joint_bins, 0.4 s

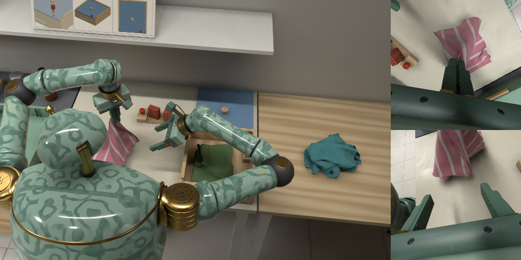R joints 94 63 -78 125 132 -59 -20, 440 -107 146, 0 79 -62, 100 -3 -2, 79. L joints 116 17 -76 101 153 -132 -6, 454 29 216, 0 1 -100, -62 78 0, 2. Torso joints 202. Base. Camera -398 -320 1213, 64 6 -77, 11 -99 2

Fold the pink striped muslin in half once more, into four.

128 128 128 128 128 128 128 183 121 124 136 128 132 116 96 1 128 128 128 128
